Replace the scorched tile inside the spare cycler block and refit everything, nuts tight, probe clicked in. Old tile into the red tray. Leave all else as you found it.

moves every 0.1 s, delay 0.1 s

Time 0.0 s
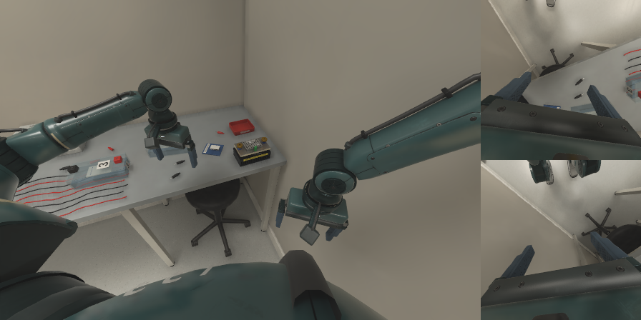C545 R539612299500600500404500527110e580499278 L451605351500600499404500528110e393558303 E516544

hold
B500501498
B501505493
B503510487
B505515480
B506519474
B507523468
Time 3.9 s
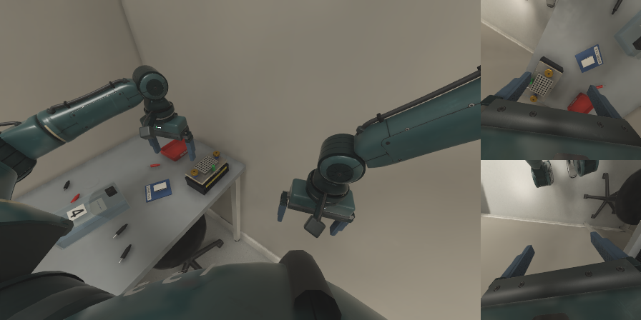C545 R539603299500600501404500527110e584494274 L451596351500600499404500528110e393555304 E516544

Re507512489 Le502515503
R500499501e507513489 L500499500e502514503
Re506514489 L500500499e503515504
Re506514489 Le503515504
R500500500e505514489 Le503514504
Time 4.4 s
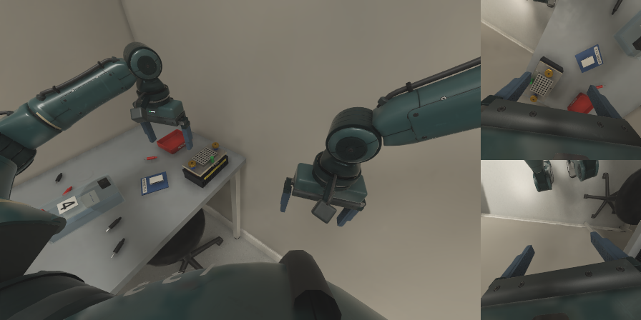C545 R539592299500600500404500527110e587490268 L450585351500600499404500528110e395552306 E516544

Re505515489 Le504515504
Re505516489 Le504516505
Re504514491 Le504513504
Re503512493 L500501500e502509503
R500501501e502510494 Le501505502
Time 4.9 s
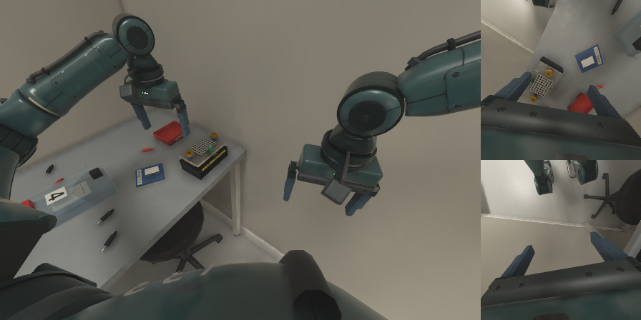C545 R539581299500600500404500527110e590487262 L451574351500600499404500528110e397549308 E516544

Re502509495 Le500502501
R500501500
Re501504498 Le500500500
L500501500
hold
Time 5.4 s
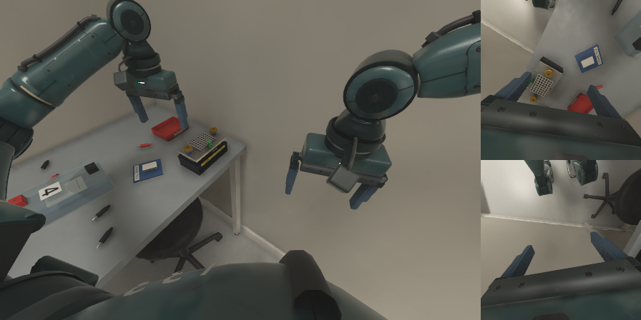C545 R539576299500600501404500527110e591485260 L450569351499600499404500528110e397545309 E516544

hold
hold
E501500
E514495
E538486
E564476
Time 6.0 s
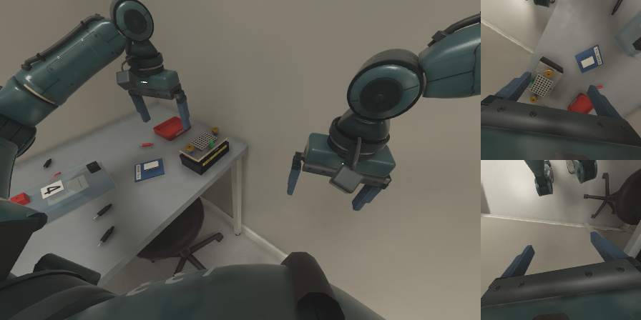C545 R541576298500600500405500530110e592486257 L454569352499600499405500531110e399545311 E518544

E575472
E563476
hold
hold
hold
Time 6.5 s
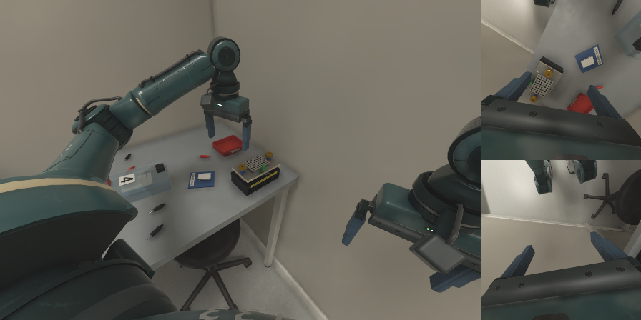C538 R560579282501600500418500557110e596488227 L493571360499600499418500558110e428548337 E535537

hold
hold
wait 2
R497500508502497500496 L503501500500503500489
R492499519505492499486 L507501501500506500466e502497501
R487499532508487497500 L511502502500509500500e504492502
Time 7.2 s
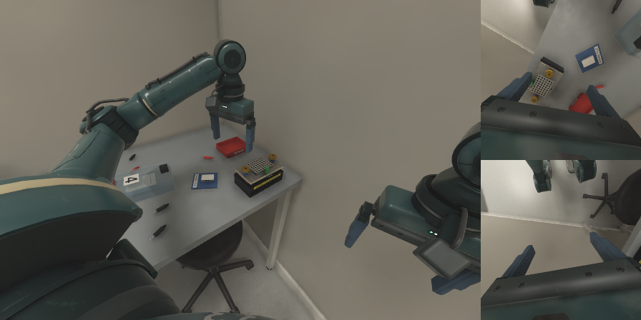C538 R559579284501600502417499555103e596488227 L495572360499600499421500561102e430548338 E536537

R483499541511483496486 L513503502500511499461e507490503
R481499547512480496500 L513504502500512499500e505494502
R479498551514479496486 L512504501500511500460e506493503
R478498551514479496500e492502515 L510506501500510500500e504492501
R477497552514478496486e485511524 L509511501501510500473e502494501
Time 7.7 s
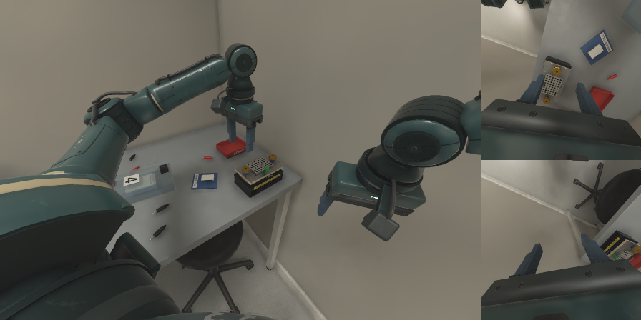C538 R550578307503597524403497524073e589491239 L501574360499600499434500575057e433544339 E536537

R477498552514478497500e488514524 L508520502501508499500e501501500
R476497552514479499487e492517523 L507527501500505499500
R477497550514479502500e498522522 L504526501
R476497551514478504487e501528522 L502519500
R475497551514478504500 L501510500
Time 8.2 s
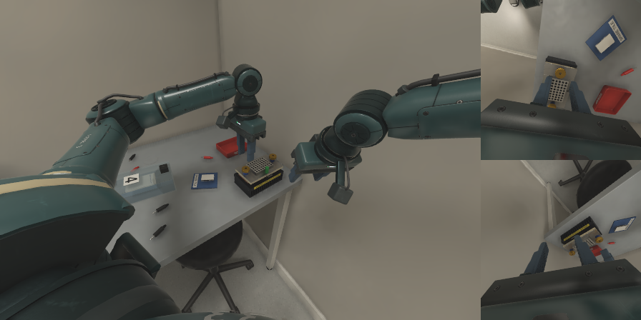C538 R537576334491588546401498484047e584499252 L505585361500600500442500581035e434545339 E536537

R475498549514478504483
R474501549516476505500
R476506545515477506493
R482516537511483504500e493548520
R488524526507491502500
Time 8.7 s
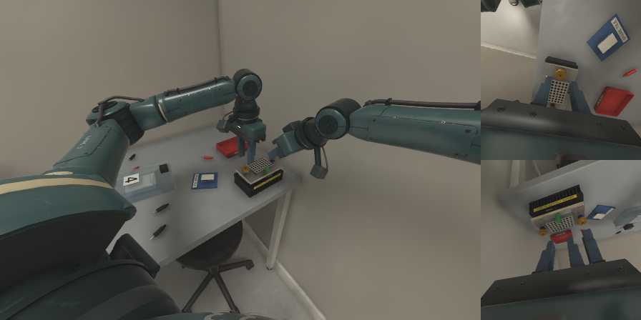C538 R524577359462573556416498446024e584522264 L505586361500600500442500581035e433545339 E536537

R493524514
R497520506
R500511501
hold
hold
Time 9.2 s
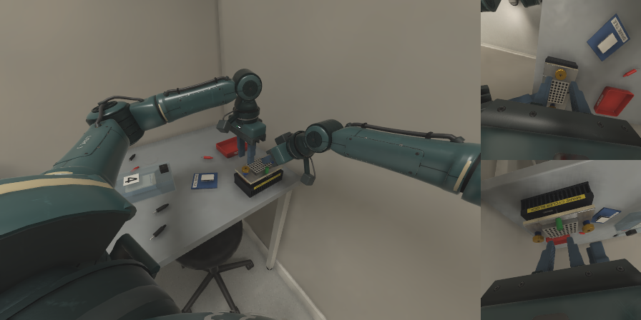C538 R521587364459571557419500442024e581534269 L505586361500600500442500581035e434545339 E536537

hold
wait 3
R498507500500499500500 L499508500
R497514500 L499516499
R497516499 L499521499
R499514499 L500520500
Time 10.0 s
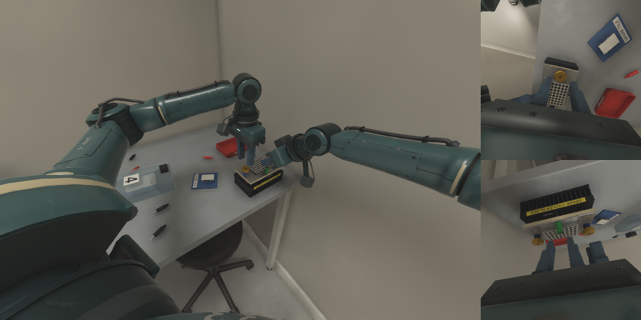C538 R521589364458571557419500441024e580536269 L505589361501600500442500581035e433547339 E536537

R499513499 L500516500
R500512500 L500513500
R500507500 L500507500
R500502500
hold
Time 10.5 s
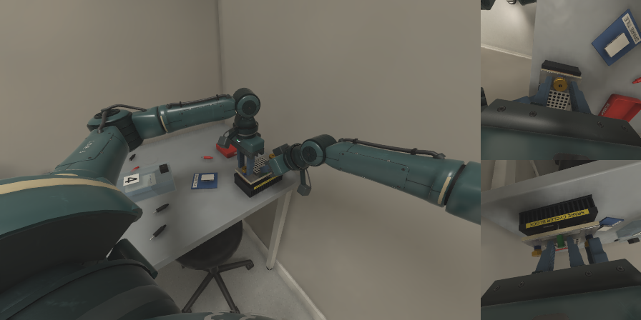C538 R520595364458571557419500441024e580539269 L504597361500600500442500581035e432549339 E536537

R500500500500500500476 L500500500500500501481
R500500500
hold
hold
hold
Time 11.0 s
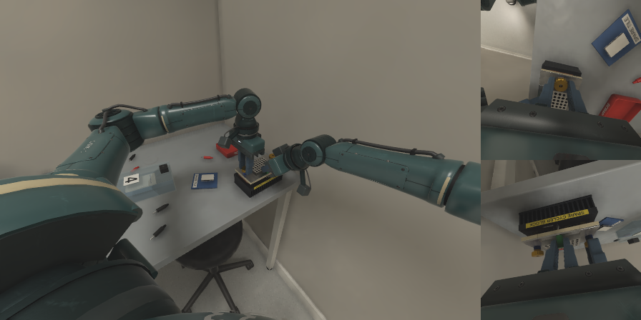C538 R520595364458571557419500441011e580539270 L505597361500600500442500581025e433549339 E536537

hold
L500501501
L500503501
L500505501
L500507501
L500508501
hold
L500509501
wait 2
R500499500
R500497500
R500495500
R500493500
R500491500
R500489501499500501500
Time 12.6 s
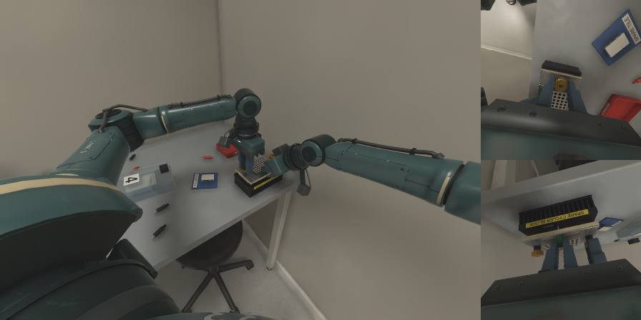C538 R520595364459571557419500441010e580539270 L505597361500600500442500581025e433550339 E536537

R501489501
R501489500
R501489500
R500490501499500500500
R500490501
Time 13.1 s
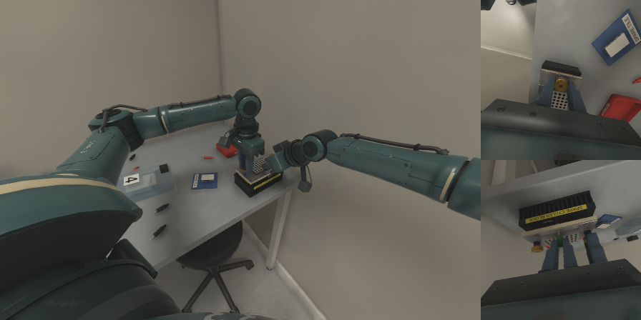C538 R520592364458571557419500441010e580538270 L505597361500600500442500581025e433550339 E536537

R501494501
R501496501
R501497501
R500497501
hold
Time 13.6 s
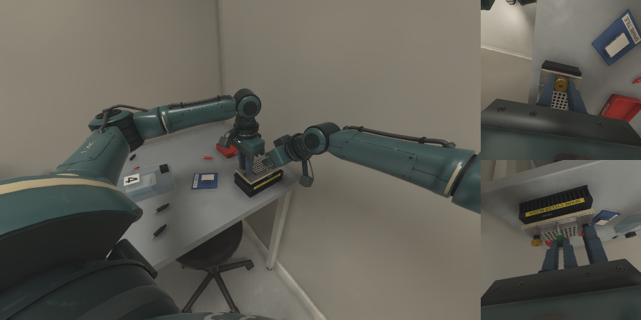C538 R520588364458572556419499441010e580536270 L505597361500600500442500581025e433550339 E536537

hold
hold
R501492501
R502482500
R508476492500500500500
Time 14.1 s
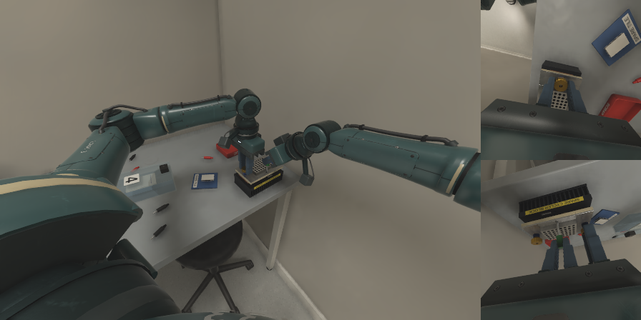C538 R520586364458571556419499441010e580536270 L505597361500600500442500581025e433550339 E536537

R515477481
R523477471e533474476
R528479464e537475470
R531485460e538479465
R533492459e537486463
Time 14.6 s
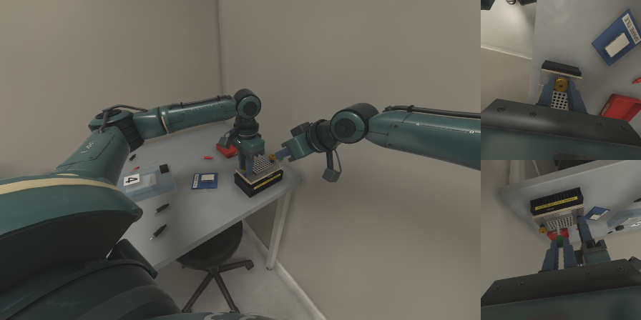C538 R529574352458571557419500441010e593524260 L505597361500600500442500581025e433550339 E536537

R534496459e536491460
R535499458e534495458
R535501458e532499456
R535501457e530502453
R535501457e527504450
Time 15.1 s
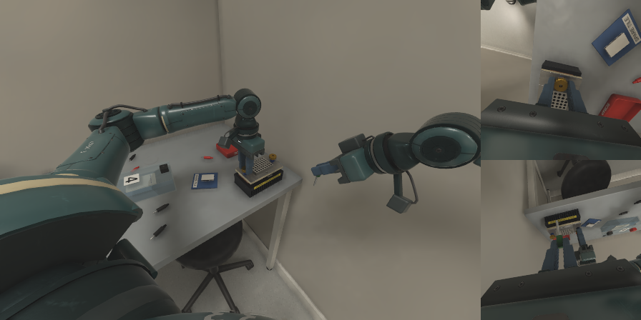C538 R547570330458571557419500441010e612519238 L505597361500600500442500581025e433550339 E536537

R535500458e524508449
R535500458499500501500e521512446
R535501458e516514446
R536501458e512515444
R535500459e507516445
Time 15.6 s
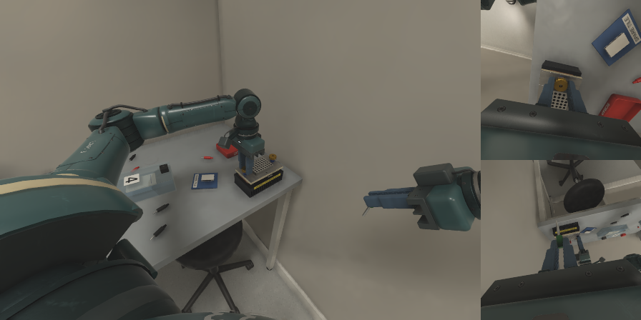C538 R565570307458571557419499441010e624524210 L505597361500600500442500581025e433550339 E536537

R533500460e503517446
R531500463e499518451
R524501472e497513463
R516501482
R509501492
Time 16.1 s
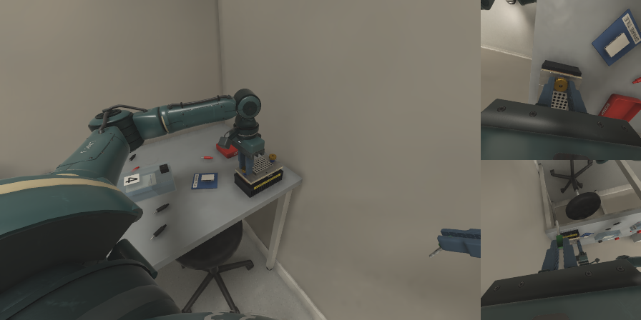C538 R581569287458571557419499441010e625532184 L505597361500600500442500581025e433550339 E536537

hold
hold
hold
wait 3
R501501502
hold
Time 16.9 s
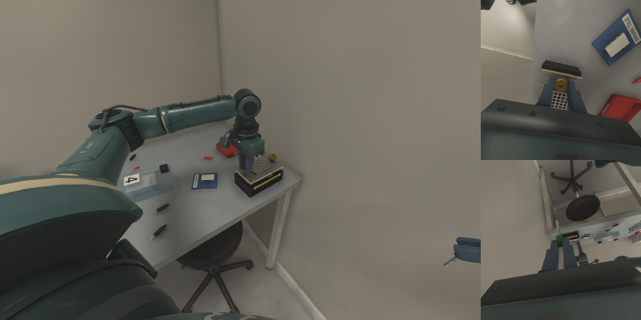C538 R584570285458571556419499441010e625533181 L505597361500600500442500581025e433550339 E536537

hold
hold
L500509501500490500500
L500509501500479500500
L500509501499470500500
L500508501499467500500
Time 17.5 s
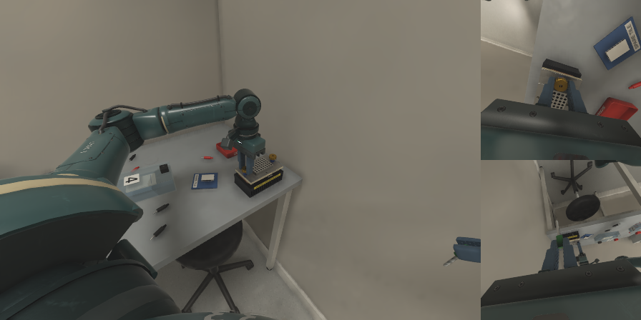C538 R584570285458571556419499441010e625533181 L505597361500600500431500573025e433550339 E536537

L500504501499478500500
L500501501
L500500501500498500500
R500500501
hold
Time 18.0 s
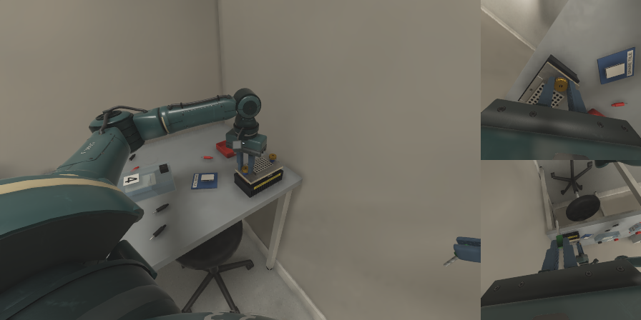C538 R584570285458571556419499441010e624533181 L505597361500600500412500548025e433550339 E536537

hold
L500500501500475500504e499496500
L500499501500450500500
L500500501500438500500
L500500501500437499500
L500500501500438499500
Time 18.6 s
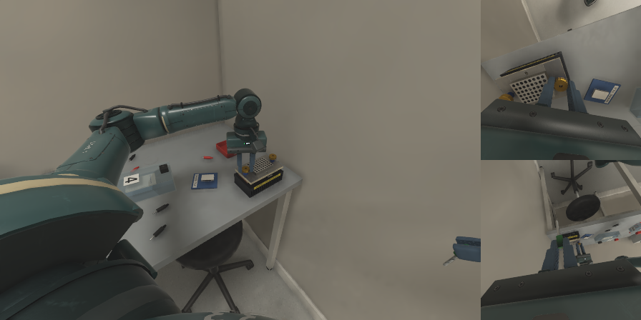C538 R584570285458571556419499441010e625533181 L505597361500600500402500482025e433550339 E536537

L500500501500446499510e499497500
L500500501500488500506
L500499500500534500500
L500500499500557500500
L499500499500562500500
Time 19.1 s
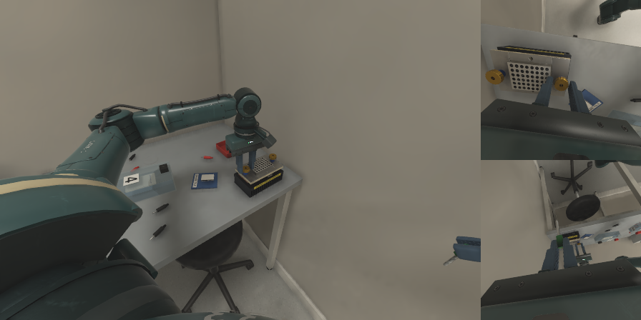C538 R584570285458571556419499441010e625533181 L505597361500600500407500462031e433549339 E536537

L500500500501561500500
L500500500501561500500
L500501500501561500500e499496500
L500501500500554501488
L500500500500512500500
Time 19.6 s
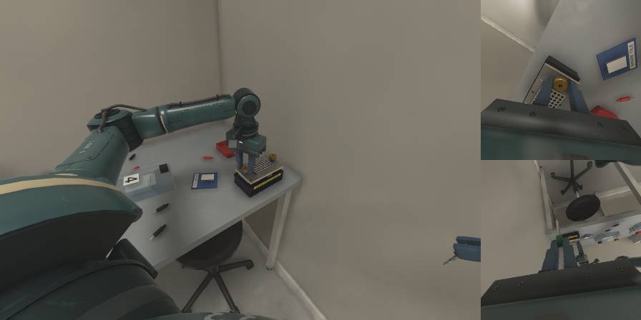C538 R584570285458571556419499441010e625533181 L504597361500600500425500566031e432549339 E536537

L501500500500467500500
L500500500500443500500
L500500500499438500500
L500500500499438500500e500500500
L500500500499438499500
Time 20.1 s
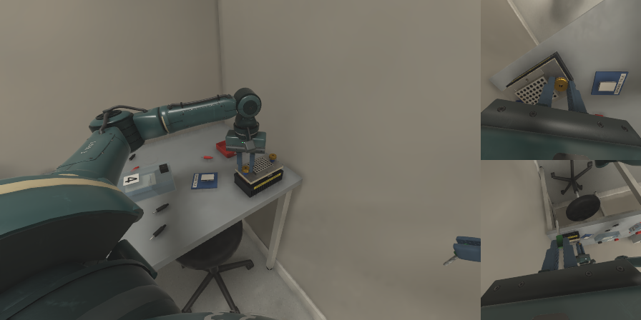C538 R584570285458571556419499441010e624533181 L505597361500600500400500504025e433550339 E536537

L500500500500438499500
L500500500500447500510
L500500500500489500507e499497500
L500500500500533500500
L500500501500556500500
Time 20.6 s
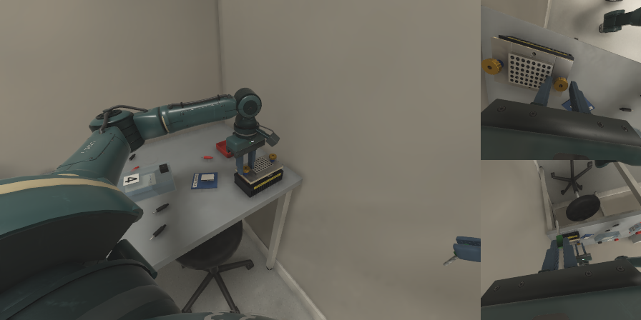C538 R584570285458571556419499441010e625533181 L505597361500600500418500443031e433550339 E536537

L500500500500562500500
L500500500500562500500
L500500500501561500500e499497500
L500500500501562500500
L500500500500554500488
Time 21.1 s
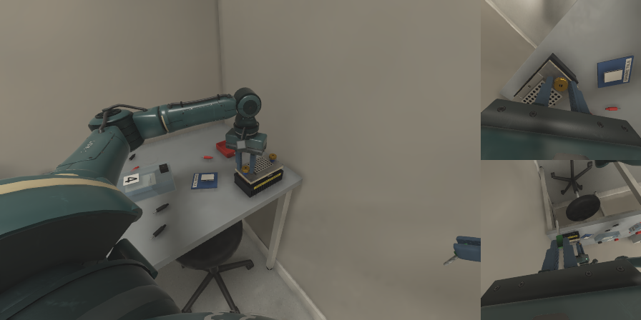C538 R584569285458571556419499441010e625533181 L505597361500600500412500548032e433549339 E536537

L500500500500512500500
L500500500500467500500
L499500500500443500500e500499500
L499500500499439500500
L499500500499438500494
